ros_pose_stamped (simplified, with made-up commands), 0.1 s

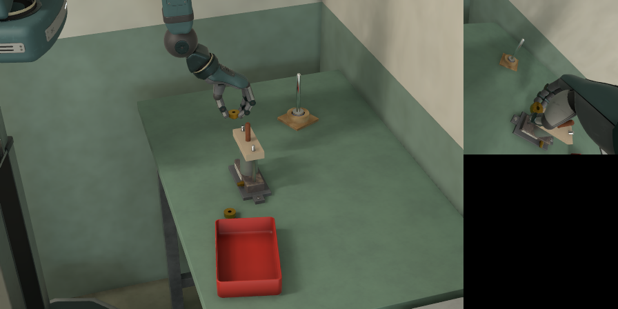R 524 84 148, 0 0 -100, 99 15 0, 19, tips 15 29 124, 24 64 125, 6 63 124. Base. Camera 577 -1511 1090, -3 83 -55, 100 1 -4
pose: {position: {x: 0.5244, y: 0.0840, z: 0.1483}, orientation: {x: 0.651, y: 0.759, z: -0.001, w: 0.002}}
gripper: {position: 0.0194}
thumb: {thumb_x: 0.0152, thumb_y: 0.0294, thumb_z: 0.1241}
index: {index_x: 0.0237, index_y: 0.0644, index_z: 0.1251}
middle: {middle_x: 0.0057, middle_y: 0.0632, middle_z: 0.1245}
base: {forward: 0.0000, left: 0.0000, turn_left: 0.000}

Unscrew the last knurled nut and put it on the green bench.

pose: {position: {x: 0.5081, y: 0.1164, z: 0.1062}, orientation: {x: 0.624, y: 0.781, z: -0.001, w: 0.002}}
gripper: {position: 0.0045}
thumb: {thumb_x: 0.0160, thumb_y: 0.0425, thumb_z: 0.1203}
index: {index_x: 0.0226, index_y: 0.0568, index_z: 0.1230}
middle: {middle_x: 0.0055, middle_y: 0.0571, middle_z: 0.1219}
base: {forward: -0.0001, left: 0.0000, turn_left: 0.000}
